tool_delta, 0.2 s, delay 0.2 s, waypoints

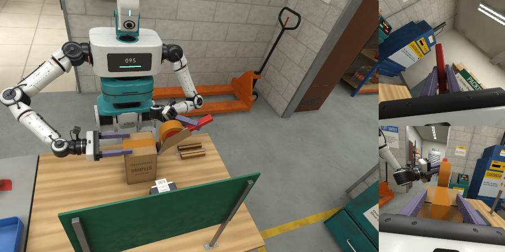R -139 770 678, 96 4 29, 29 0 -96, 84. L 150 691 756, 75 -32 -58, -49 -86 -16, 22. Base. Camera 1793, 11 67 73, 99 -17 0

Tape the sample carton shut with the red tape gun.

R493500499500498501500 L494528494494500506478 B500500500
